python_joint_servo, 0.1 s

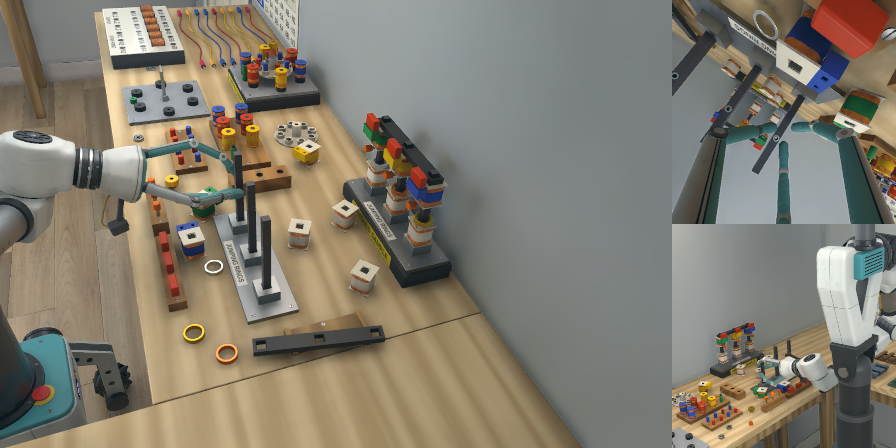R joints 7 39 -71 105 -58 -71 11, 492 -144 93, 94 -12 -32, 10 99 -7, 25, tips 0 -19 199, 16 10 199, -17 9 199. Torso joints 498. Base. Camera 285 -829 630, 39 65 -65, 89 -45 8
arm.servo_j([0.114, 0.677, -1.245, 1.837, -1.006, -1.238, 0.184])
arm.gripper.move(0.025)
arm.move_thumb(0.000, -0.019, 0.199)
arm.move_index(0.016, 0.010, 0.199)
arm.move_middle(-0.017, 0.009, 0.199)
torso.move(0.498)
base.move(0.000, 0.000, 0.000)

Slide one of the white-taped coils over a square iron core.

arm.servo_j([0.094, 0.702, -1.250, 1.937, -1.001, -1.289, 0.129])
arm.gripper.move(0.026)
arm.move_index(0.017, 0.010, 0.199)
arm.move_middle(-0.016, 0.009, 0.199)
